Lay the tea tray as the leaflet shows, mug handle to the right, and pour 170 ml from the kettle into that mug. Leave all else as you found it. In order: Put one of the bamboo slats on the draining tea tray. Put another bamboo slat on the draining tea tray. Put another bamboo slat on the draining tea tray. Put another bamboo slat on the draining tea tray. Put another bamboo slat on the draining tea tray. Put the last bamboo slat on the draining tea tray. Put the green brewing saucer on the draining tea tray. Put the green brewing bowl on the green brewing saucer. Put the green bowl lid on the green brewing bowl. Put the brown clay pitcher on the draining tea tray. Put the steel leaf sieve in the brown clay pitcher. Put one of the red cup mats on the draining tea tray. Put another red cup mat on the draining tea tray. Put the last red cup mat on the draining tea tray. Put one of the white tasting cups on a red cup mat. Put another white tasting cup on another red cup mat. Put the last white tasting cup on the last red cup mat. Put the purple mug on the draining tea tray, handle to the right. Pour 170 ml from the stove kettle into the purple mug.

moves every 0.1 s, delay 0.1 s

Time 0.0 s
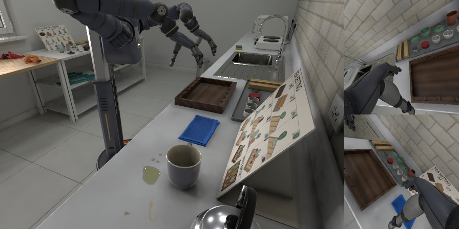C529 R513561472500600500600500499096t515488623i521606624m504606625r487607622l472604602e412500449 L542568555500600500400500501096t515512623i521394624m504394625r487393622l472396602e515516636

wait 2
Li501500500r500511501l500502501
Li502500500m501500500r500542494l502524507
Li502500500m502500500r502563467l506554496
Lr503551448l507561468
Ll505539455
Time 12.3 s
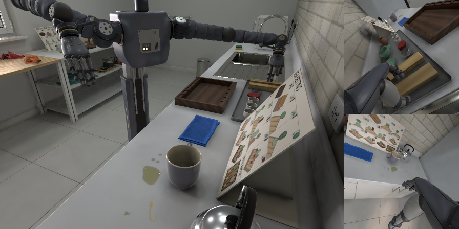C529 R425560427500600500559500419096t515488623i521606624m504606625r487607622l472604602e347500494 L643603553500600500540500592054t515488624i524419625m506419625r490460567l479461560e586550605

L499512497i500512500
L500507500t500497500i500501500m500501500r500500499
L500503501t501491499i499502499m500501499r500500498l500500498
Lt502483496i499506498m500505497r500500497l501500497
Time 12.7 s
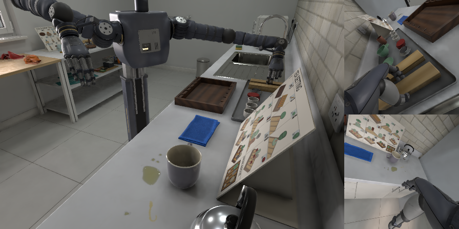C529 R425561427500600500559500419096t515488623i521606624m504606625r487607622l472604602e347500494 L643607551500600500540500592039t515481625i524427626m506427626r490460566l479461560e586552604

Lt502480495i499510498m500509497r500500497
Lr500500497l501499497
Lt501480496i499512498m500511498r500500497
L500499499r500500497l501500498
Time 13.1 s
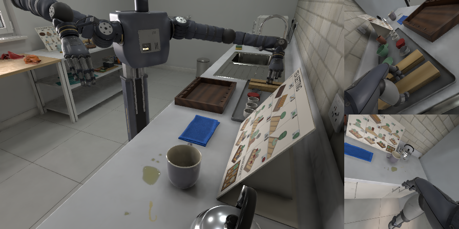C529 R425561427500600500559500419096t515488623i521606624m504606625r487607622l472604602e347500494 L643608552500600500540500592037t515478624i524426625m506426624r490460563l479461557e586552604

L500492499t502480495r500500497l500500498
L497484498e500492506
L483479491i499510498r500499497l500500498e497489519
L467479482499500501500e494488527
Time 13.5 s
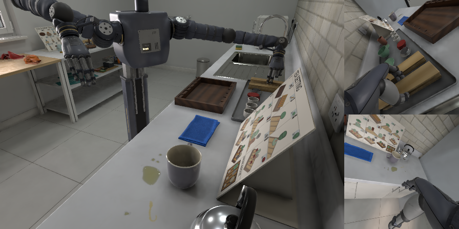C529 R425561427500600500559500419096t515488623i521606624m504606625r487607622l472604602e347500494 L643604551500600500540500592037t515479624i524427625m507427625r490460560l479460554e586551605

L452485474498500501500m499510497l500499498
L444493469497500502500
L441498467497500502500r499499499
L442498467497500502500
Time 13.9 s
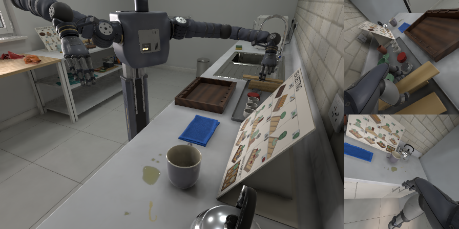C529 R425560427500600500559500419096t515488623i521606624m504606625r487607622l472604602e347500494 L624598540499600498540502592037t515479624i524427625m506427625r490459557l478459552e582546617

L442498467497500502500
L442498467497500501500r500499499l500499499
L442498466497500501500
L442498466497500502500
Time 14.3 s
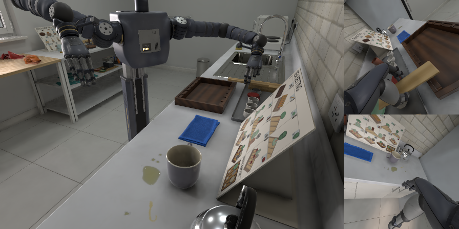C529 R425560427500600500559500419096t515488623i521606624m504606625r487607622l472604602e347500494 L599598525498600494540506591037t515479624i524427625m506427625r490458557l478459551e581545620

L442498467497500502500e505506487
L442498468497500502500e506507482
L442497467497500501500e508509475
L442498467497500501500e508512468
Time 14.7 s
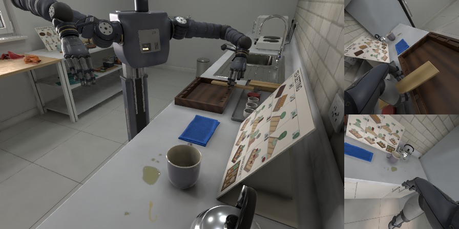C529 R425560427500600500559500419096t515488623i521606624m504606625r487607622l472604602e347500494 L574597510495599491540511591037t515479624i524427625m506427625r490458556l478458551e583548614

L443498467497499502500e507515464
L443498468497499502500e504518457
L446500470e503518456
L453503473498500501500e500517458
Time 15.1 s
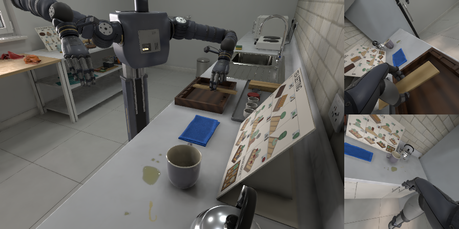C529 R425560427500600500559500419096t515488623i521606624m504606625r487607622l472604602e347500494 L548596495494599487539515591037t515479624i524427625m506427625r490458556l478458551e587555599

L470509483e497516473
L486514493e497512489
L497510499
hold
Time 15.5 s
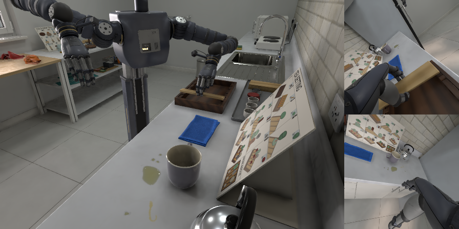C529 R425561427500600500559500419096t515488623i521606624m504606625r487607622l472604602e347500494 L534600487493599485539516590037t515479624i524427625m506427625r490458556l478458551e586561586

hold
hold
L500504499499500499500
L500508500499500498500
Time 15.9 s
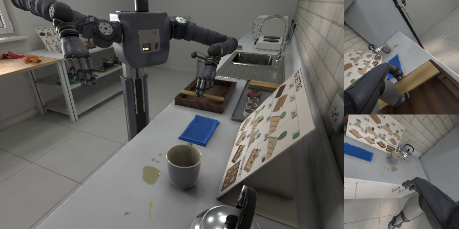C529 R425561427500600500559500419096t515488623i521606624m504606625r487607622l472604602e347500494 L534601487493599485539517590037t515479624i524427625m506427625r490458556l478458551e586561586

L499508501
L499505501
L498504501
L497504502
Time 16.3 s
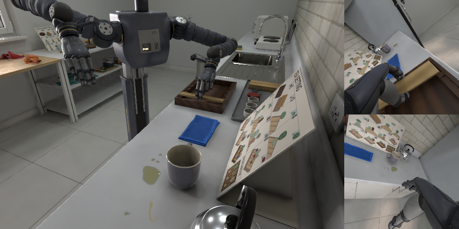C529 R425560427500600500559500419096t515488623i521606624m504606625r487607622l472604602e347500494 L534603487495599484540517590037t515479624i524427625m506427625r490458556l478458551e585563586

L498504503
L500504504
L501504505
L502503504t501485497i499509499m500509498r500499500
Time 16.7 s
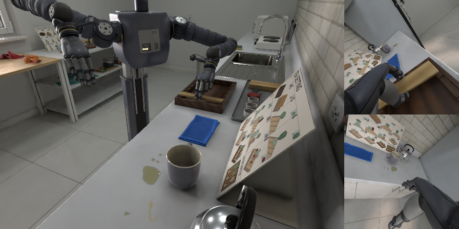C529 R425561427500600500559500419096t515488623i521606624m504606625r487607622l472604602e347500494 L534603487495599484540517590036t515478624i524426625m506426625r490458556l478458551e585563587

Lt500495499i500503499m500503499
Lt500501500i500499500m500499500r500501500
L501503500t500503500i500498500m500498500r500501500
Lt500503500i500497500m500498500
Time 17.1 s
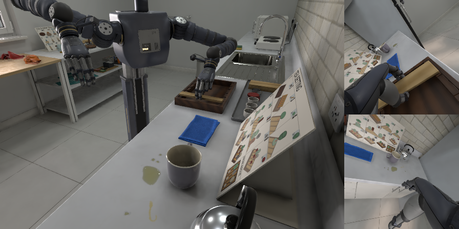C529 R425561427500600500559500419096t515488623i521606624m504606625r487607622l472604602e347500494 L534604488495599484540517590039t515479624i524425625m506425626r490457556l478458551e585563587

Lt500503500m500497500
hold
Lt500502500m500499500r500500503l500501503
Lm500501500r500501503
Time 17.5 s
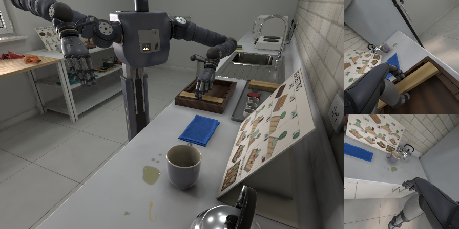C529 R425561427500600500559500419096t515488623i521606624m504606625r487607622l472604602e347500494 L534604488495599484540517590045t515482624i524422625m506421626r490458556l478458551e585563587

L500499500t500502501r500501507l501502506
L500497501l501501503
L501494502
L501491501r500500502l500500502
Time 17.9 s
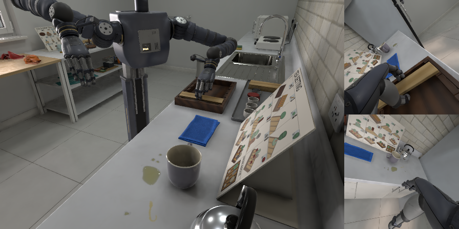C529 R425561427500600500559500419096t515488623i521606624m504606625r487607622l472604602e347500494 L534604488495599484540517590047t514484625i524422625m506422626r490459562l479460556e585563588

L500490500r500500502
L500493500r500500502
Ll500500502
L500500500
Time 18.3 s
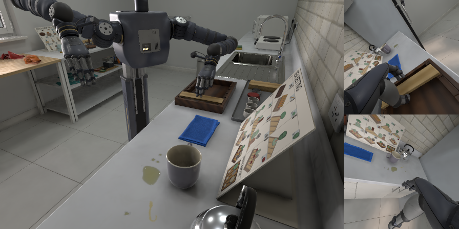C529 R425561427500600500559500419096t515488623i521606624m504606625r487607622l472604602e347500494 L534600489495599484540517590047t514484625i524422625m506422626r490459565l478460558e586561588

hold
L500499500
L500496500
L500493500
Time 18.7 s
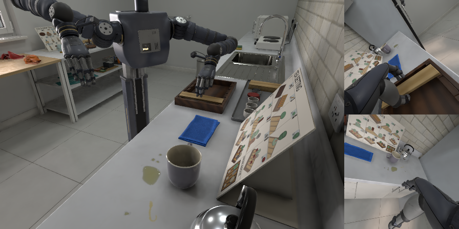C529 R425561427500600500559500419096t515488623i521606624m504606625r487607622l472604602e347500494 L534600489495599484540517590047t514484625i524422625m506422626r490459566l478460559e586561588

L499495499500500501500
L499500497500500502500
L499505498
L500509500
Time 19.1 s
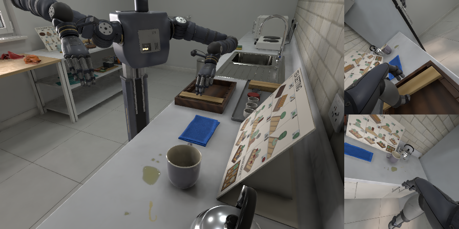C529 R425561427500600500559500419096t515488623i521606624m504606625r487607622l472604602e347500494 L534598488493598484539517590047t514484625i524422625m506422626r490459566l478460559e586561587

L500510500
L500508500
L499505499
L499502497
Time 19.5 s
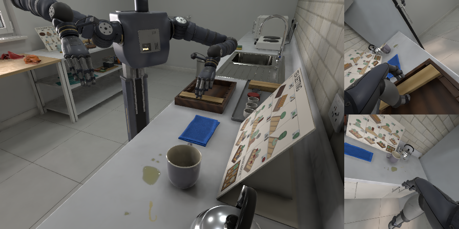C529 R425561427500600500559500419096t515488623i521606624m504606625r487607622l472604602e347500494 L534602488493598484539517590047t514484625i524422625m506422626r490459566l478460559e586562587

L499500497
L499499498
hold
hold
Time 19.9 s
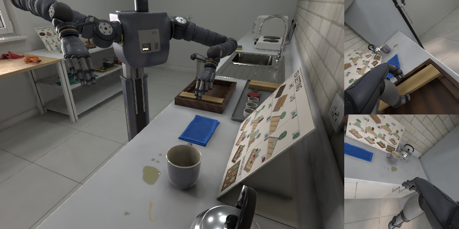C529 R425561427500600500559500419096t515488623i521606624m504606625r487607622l472604602e347500494 L534603487493598484539517590047t514485625i524422625m506422626r490459566l478460559e585563586

L501497500
L501494501
L501493502
L500494502
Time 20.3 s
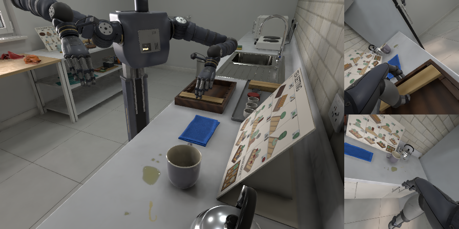C529 R425561427500600500559500419096t515488623i521606624m504606625r487607622l472604602e347500494 L534601487493598484539518590047t514485625i524422625m506422626r490459566l478460559e586562586

L500496501
hold
hold
hold
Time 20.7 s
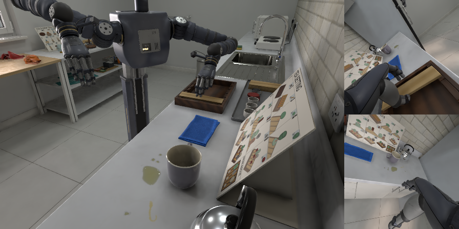C529 R425561427500600500559500419096t515488623i521606624m504606625r487607622l472604602e347500494 L534600487493598484539518590047t514485625i524422625m506422626r490459566l478460559e586562586

L500496500
L500493501
L501496503
L502502504
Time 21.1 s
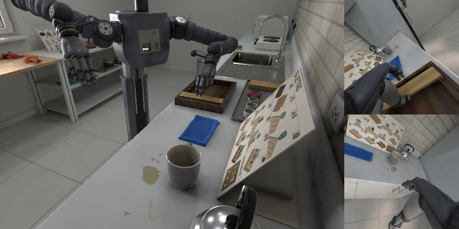C529 R425561427500600500559500419096t515488623i521606624m504606625r487607622l472604602e347500494 L534598487493598484539518590047t514485625i524422625m506422626r490459566l478460559e586561586

L501507503
L500509501
L500509500
L500508500
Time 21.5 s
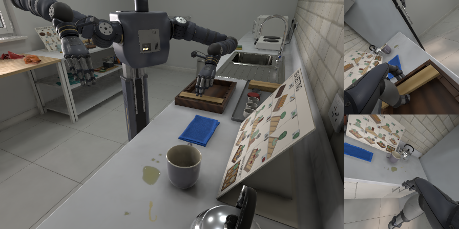C529 R425560427500600500559500419096t515488623i521606624m504606625r487607622l472604602e347500494 L534600489493598484539518590047t514485625i524422625m506422626r490459566l478460559e586562588

L499505498
L498502496
L498500497
L499500498
